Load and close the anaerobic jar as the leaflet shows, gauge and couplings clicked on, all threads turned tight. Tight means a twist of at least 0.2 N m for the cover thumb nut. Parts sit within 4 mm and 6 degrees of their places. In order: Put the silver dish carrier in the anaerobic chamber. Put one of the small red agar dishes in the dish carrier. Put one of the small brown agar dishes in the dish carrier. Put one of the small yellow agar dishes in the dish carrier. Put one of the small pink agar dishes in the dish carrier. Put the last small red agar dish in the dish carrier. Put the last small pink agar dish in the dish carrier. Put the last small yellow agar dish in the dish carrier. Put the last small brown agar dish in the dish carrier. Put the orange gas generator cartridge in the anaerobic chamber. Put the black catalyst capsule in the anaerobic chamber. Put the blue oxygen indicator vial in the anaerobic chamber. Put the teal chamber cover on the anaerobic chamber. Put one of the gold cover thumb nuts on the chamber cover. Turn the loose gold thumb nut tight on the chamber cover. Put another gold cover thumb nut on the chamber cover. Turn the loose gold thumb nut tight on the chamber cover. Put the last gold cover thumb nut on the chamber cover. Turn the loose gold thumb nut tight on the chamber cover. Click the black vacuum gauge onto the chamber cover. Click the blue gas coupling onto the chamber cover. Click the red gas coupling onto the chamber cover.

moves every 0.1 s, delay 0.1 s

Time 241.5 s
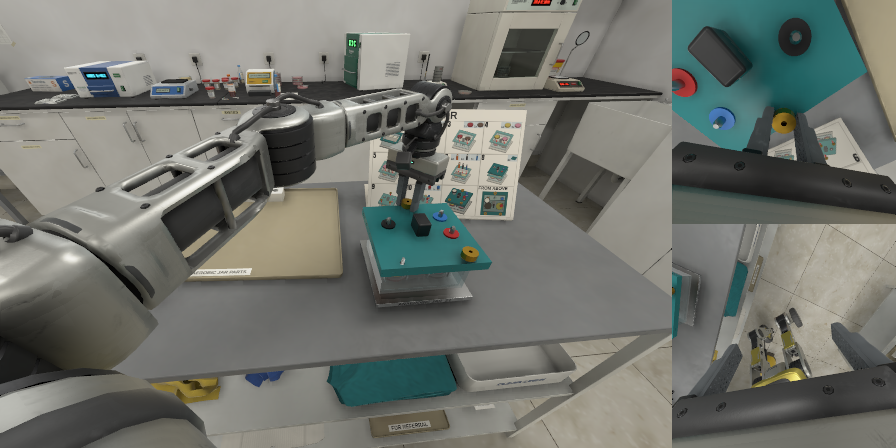C539 R592525263500600500567500426110e616499202 L543582374500600500428500570026e484530332

L499500502500440500500
L500500500500440500500
L500500499500441500500
L500500499500441500500
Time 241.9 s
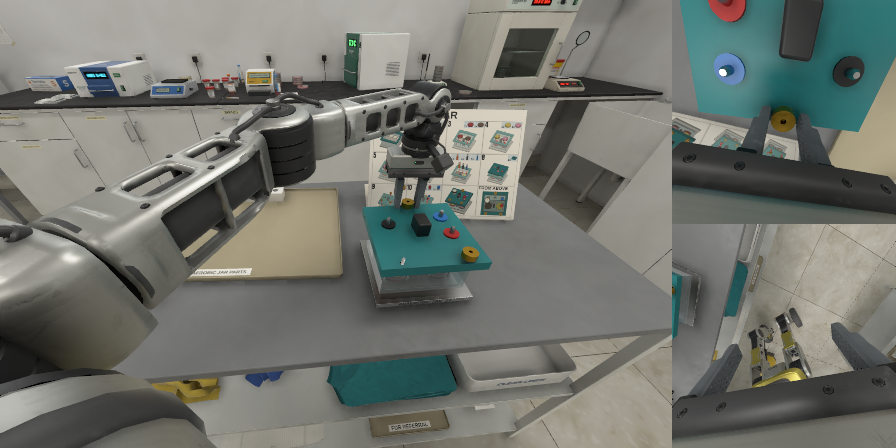C539 R592525263500600500567500426110e616499202 L543582374500600500401500490033e484530332

L500500500500441500500
L500499500500441500500
L500500500500440500500
L500500500500440500500
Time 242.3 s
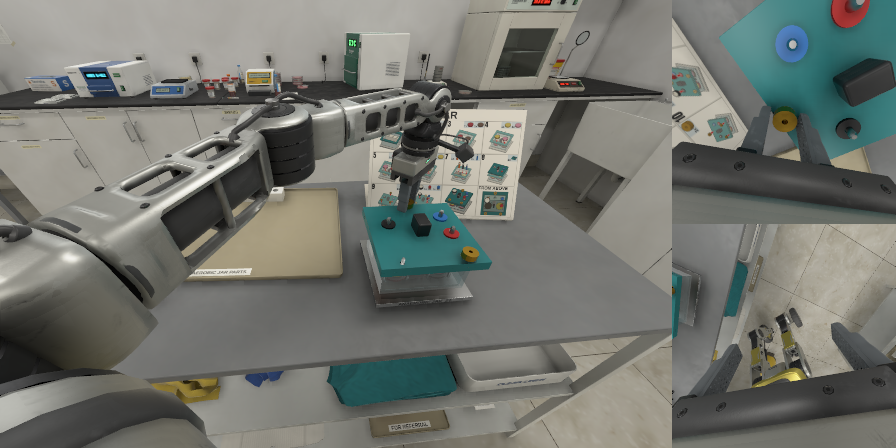C539 R592525263500600500567500426110e616499202 L543582374500600500445500416033e484529332

L500500500500441500500
L501500500500441500500
L500500500500441500500
L500500500500441500500
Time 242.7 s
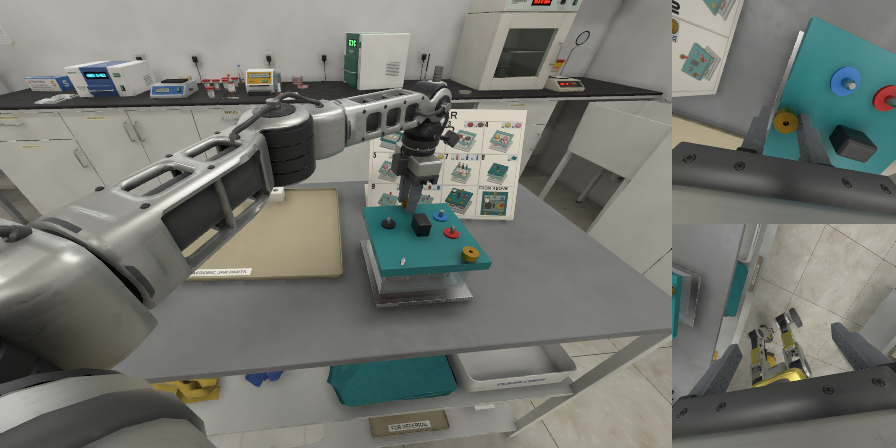C539 R592525263500600500567500426110e616499202 L543582374500600500531500405033e484529332

L500500500500440500500
L500500500500440500500
L500500500500441500500
L500500500500441500500
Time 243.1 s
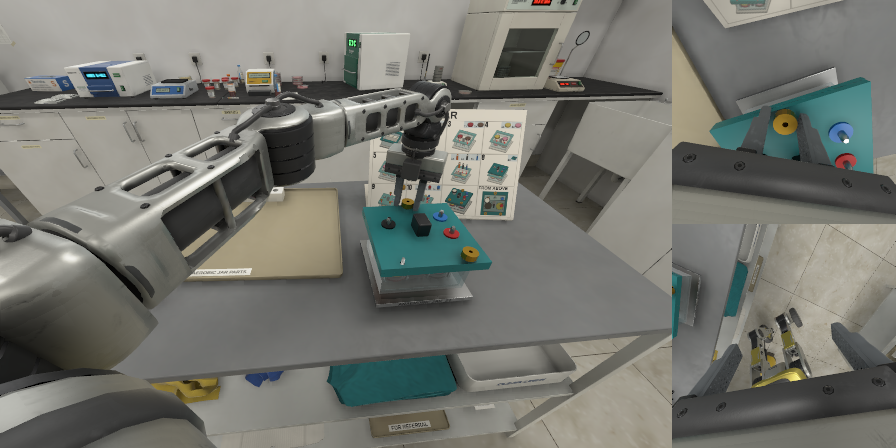C539 R592525263500600500567500426110e616499202 L543582374500600500593500464033e484529332

L500500500500441500500
L500500500500441500500e500495500
L500500500500440500500
L500499500500440500500
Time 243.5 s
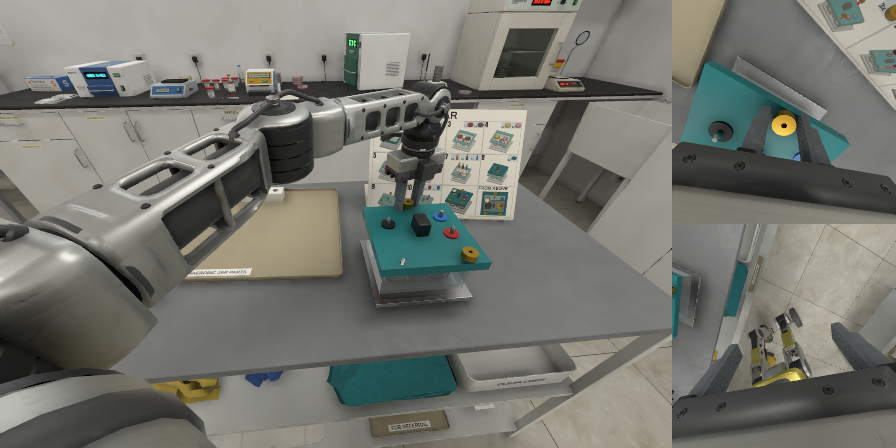C539 R592525263500600500567500426110e616499202 L543582374500600500587500550033e484529332

L500500500499441500500
L500500500499441500500
L500501499500441500500
L500500500500445500500
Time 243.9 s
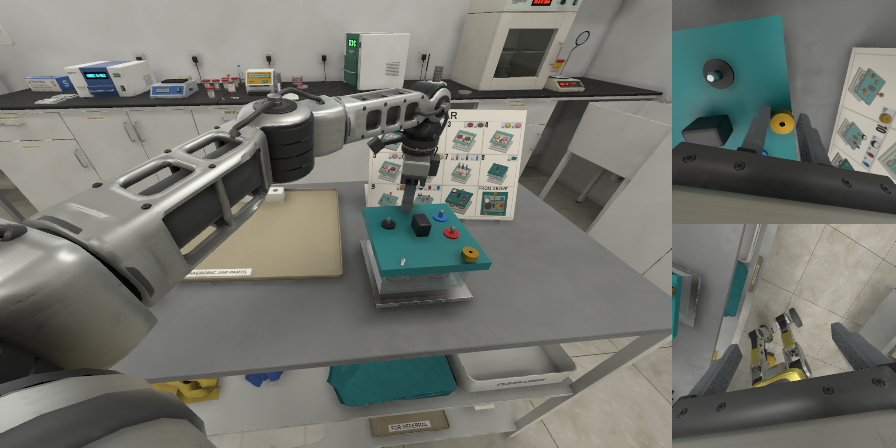C539 R592525263500600500567500426110e616499202 L543582374500600500516500599033e484528332

L500500500500465500500
L500500500500487500500
hold
hold
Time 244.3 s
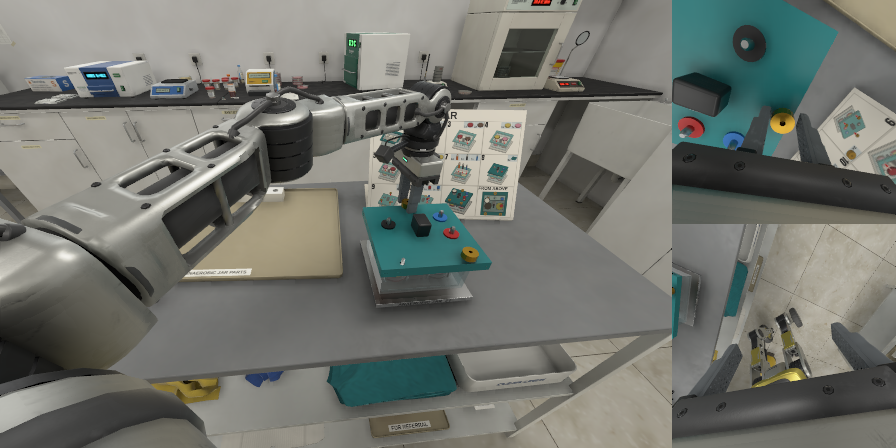C539 R592525263500600500567500426110e616499202 L543582374501600500474500597033e484528332

L500500500500524500467
L500500500500547500500
L499500502500556500500
L499500501501557500500
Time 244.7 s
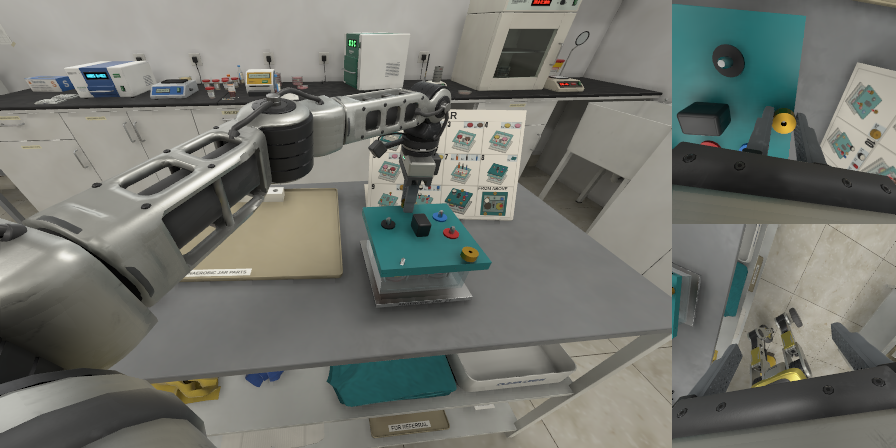C539 R592525263500600500567500426110e616499202 L543582374500600499518500598026e484528332

L499500501501557500500
L499500501500557500500
L499500501500557500500
L499500501501557500500
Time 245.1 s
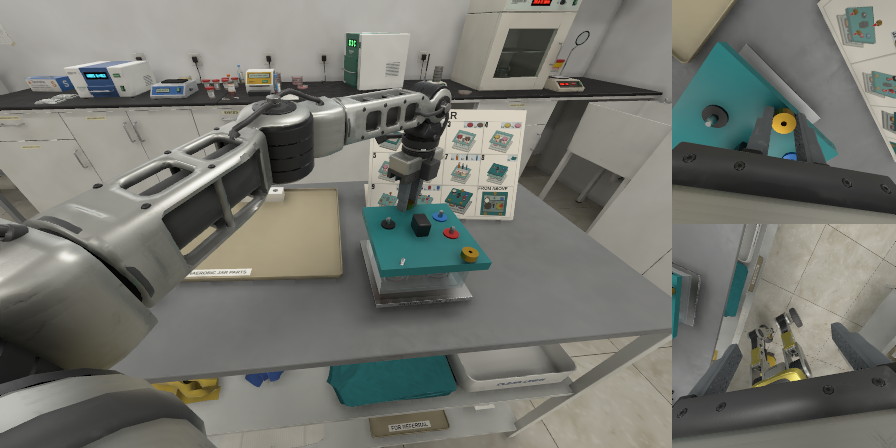C539 R592525263500600500567500426110e616499202 L543582374500600499586500551026e484529332

L499500501501557500500
L499500501500557500500
L499500501500557500500
L499500501500557500500
